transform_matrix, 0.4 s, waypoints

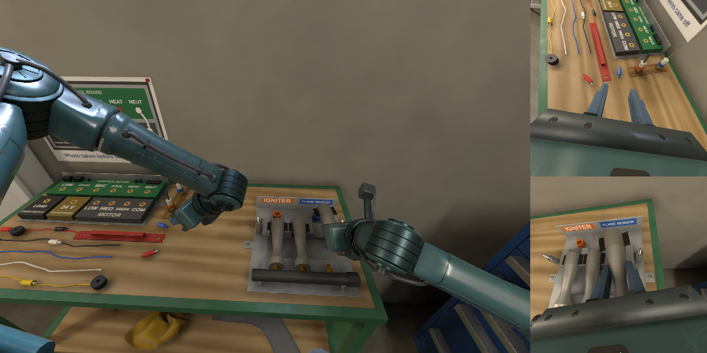R 493 -66 89, 70 25 -67, 34 -94 0, 26. L 444 304 106, 19 74 -65, 97 -25 1, 37. Base. Head 12 36. Camera 115 19 494, 79 18 -58, 22 -98 0
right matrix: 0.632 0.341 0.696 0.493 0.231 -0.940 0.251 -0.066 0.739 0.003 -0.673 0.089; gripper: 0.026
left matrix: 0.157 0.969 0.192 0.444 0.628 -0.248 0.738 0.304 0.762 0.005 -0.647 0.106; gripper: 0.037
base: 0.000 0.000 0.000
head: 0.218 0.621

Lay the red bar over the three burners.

right matrix: 0.666 0.166 0.728 0.501 0.113 -0.986 0.121 -0.052 0.738 0.001 -0.675 0.079; gripper: 0.000
left matrix: -0.084 0.989 -0.125 0.430 0.576 0.151 0.804 0.405 0.813 -0.004 -0.582 0.106
head: 0.215 0.621
